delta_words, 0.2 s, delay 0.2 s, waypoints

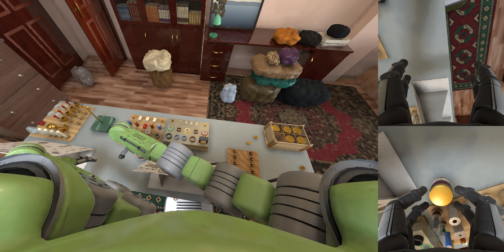R -297 740 267, 0 100 -1, -89 1 46, 54, tips 19 -35 147, 18 35 146, -18 34 147, -18 -35 147. L -541 664 130, 0 100 0, -30 0 -95, 126, tips 18 74 147, 18 -74 147, -18 -74 147, -18 74 147. Base. Camera 824, 0 85 52, 100 0 0

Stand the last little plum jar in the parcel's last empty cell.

R down 4 tipaway 1 ccw 1 open 1t499500500i500500500m500500500r500500500 L right 1 up 1m500500500r500500500 B500500500
